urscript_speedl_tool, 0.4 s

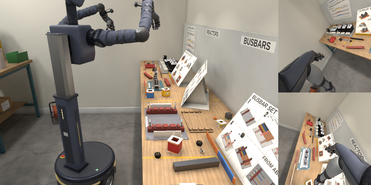R 94 93 1631, 0 100 0, 46 0 89, 96, tips 15 -12 123, 21 106 124, 4 106 125, -13 107 122, -28 104 102. L -269 126 1961, 0 100 0, -45 0 -89, 96, tips 15 12 123, 21 -106 124, 4 -106 125, -13 -107 122, -28 -104 102. Base. Camera 1464, 0 36 93, 100 1 0

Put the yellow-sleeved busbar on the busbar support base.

speedl(in_tool([0.000, 0.000, 0.000, 0.00, 0.00, 0.00]), a=5) # right
rq_move(0) # right
set_thumb([0.000, 0.000, 0.000]) # right
set_index([0.000, 0.000, 0.000]) # right
set_middle([0.000, 0.000, 0.000]) # right
set_ring([0.000, 0.000, 0.000]) # right
set_little([0.000, 0.000, 0.000]) # right
speedl(in_tool([0.000, 0.000, 0.000, 0.00, 0.00, 0.00]), a=5) # left
rq_move(0) # left
set_thumb([0.000, 0.000, 0.000]) # left
set_index([0.000, 0.000, 0.000]) # left
set_middle([0.000, 0.000, 0.000]) # left
set_ring([0.000, 0.000, 0.000]) # left
set_little([0.000, 0.000, 0.000]) # left
set_base([0.265, 0.000, 0.003])
